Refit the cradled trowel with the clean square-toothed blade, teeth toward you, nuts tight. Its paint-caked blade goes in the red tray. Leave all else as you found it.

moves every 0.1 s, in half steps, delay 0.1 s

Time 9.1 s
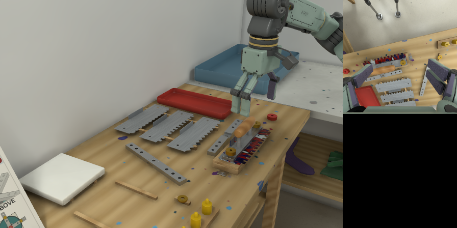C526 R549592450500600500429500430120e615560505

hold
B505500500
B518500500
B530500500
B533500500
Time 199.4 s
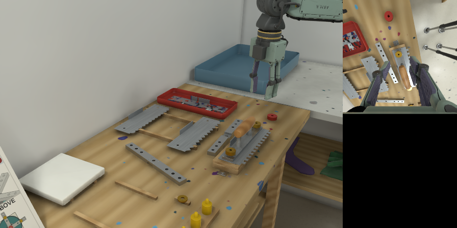C526 R565597495499600500565501424053e653551508

R533450480498500499540e521490486
R532460481500500500534e520494487
R525468484e511504498
R513484492e501510506
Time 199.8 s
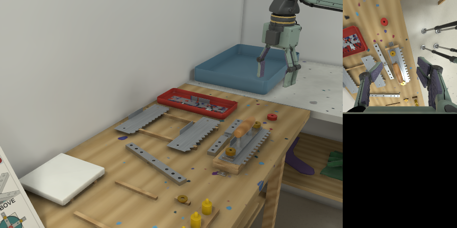C526 R571587491499600500565501424088e658549505

R504496498e496506505
hold
hold
hold
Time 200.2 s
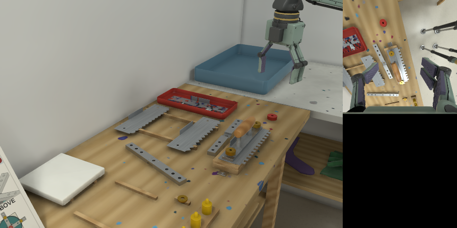C526 R572586490499600500565500424100e658550506

hold
hold
hold
hold
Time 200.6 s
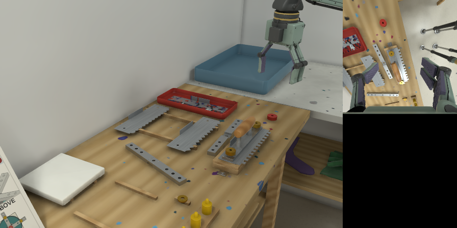C526 R572586490499600500565500424100e658550506

hold
hold
hold
hold
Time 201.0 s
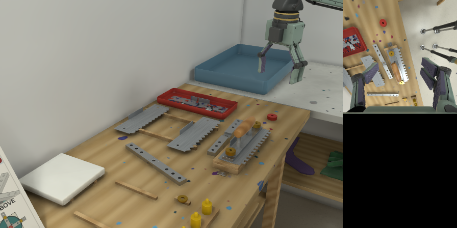C526 R572586490499600500565500424100e658550506

done
